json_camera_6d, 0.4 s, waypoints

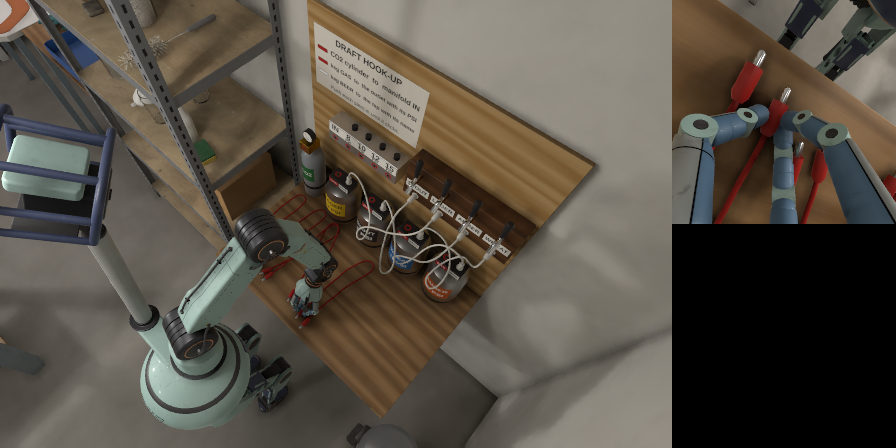R -125 293 1474, -34 70 63, -75 -60 28, 7, tips 0 -24 146, 6 1 147, -4 2 146. Base. Camera 1444, 0 -49 -87
{"arm": {"position": [-0.125, 0.293, 1.474], "rotation": [-0.574, 0.377, -0.727, -0.747, -0.604, 0.276], "gripper": 0.007, "thumb": [0.000, -0.024, 0.146], "index": [0.006, 0.001, 0.147], "middle": [-0.004, 0.002, 0.146]}, "base": [0.000, 0.000, 0.000]}

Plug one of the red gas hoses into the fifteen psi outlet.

{"arm": {"position": [-0.117, 0.267, 1.445], "rotation": [-0.573, 0.381, -0.726, -0.747, -0.607, 0.271], "gripper": 0.033, "thumb": [0.000, 0.003, 0.131], "index": [-0.030, -0.017, 0.113], "middle": [0.029, -0.017, 0.113]}, "base": [0.000, 0.000, 0.000]}
